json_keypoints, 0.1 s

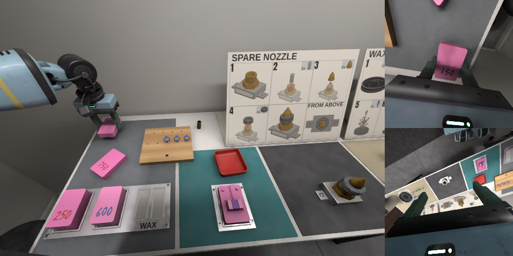R 298 -313 399, 0 0 -100, 0 100 0, 110. L 567 351 35, 1 0 -100, -15 99 0, 54. Base. Head 6 45. Camera 213 8 407, 70 7 -71, 10 -100 0
{"right": {"points": [297.5, -313.2, 519.4, 297.7, -378.2, 399.4, 297.7, -248.2, 399.4]}, "left": {"points": [565.5, 350.3, 155.4, 561.4, 387.3, 35.4, 572.5, 313.7, 35.5]}, "base": [0.0, 0.0, 0.000], "head": [0.098, 0.784]}

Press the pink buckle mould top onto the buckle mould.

{"right": {"points": [297.3, -313.4, 519.2, 297.6, -378.3, 399.2, 297.6, -248.3, 399.3]}, "left": {"points": [558.1, 336.6, 190.4, 551.0, 370.8, 70.4, 568.0, 303.1, 70.4]}, "base": [-0.1, 0.0, 0.000], "head": [0.096, 0.783]}
